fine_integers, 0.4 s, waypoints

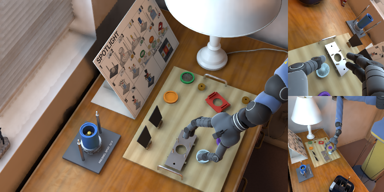R 563 -370 857, 60 24 -76, 72 -57 39, 61, tips 0 -42 177, 15 41 178, -15 41 178. Base. Camera 406 408 2222, 24 -53 -81, -92 -39 -1
56268,-36988,85731,24894,14113,10493,6074,0,-4240,17650,1517,4076,17820,-1517,4093,17788,0,0,0

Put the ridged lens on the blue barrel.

53138,-38021,82419,28325,10004,12232,6061,0,-4208,17652,1517,4093,17812,-1517,4105,17783,-2,-2,3
